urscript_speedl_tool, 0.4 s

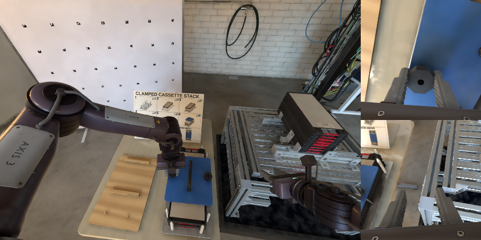R 315 504 278, -10 65 76, 99 0 12, 41. L -38 641 352, 0 100 0, 100 0 7, 34. Base. Camera 721, 0 67 74, 100 0 0

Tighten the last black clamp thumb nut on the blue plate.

speedl(in_tool([0.000, 0.000, 0.000, 0.00, 0.00, 0.00]), a=5) # right
rq_move(159) # right
speedl(in_tool([0.000, -0.001, 0.000, 0.00, 0.00, 1.58]), a=5) # left
rq_move(253) # left
set_base([0.000, 0.000, 0.000])
